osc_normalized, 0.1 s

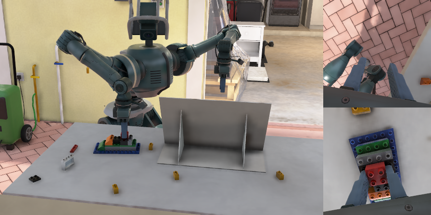R 264 -413 72, 1 0 -100, 65 -76 1, 31. L 388 139 172, 0 0 -100, 61 -80 0, 40. Base. Camera 1402 -1508 737, -61 72 -33, 76 65 1

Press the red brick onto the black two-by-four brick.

[0.000, 0.000, 0.013, 0.000, 0.000, 0.000, 1.00, 0.000, 0.000, 0.000, 0.000, 0.000, 0.000, 0.28, 0.000, 0.000, 0.000]
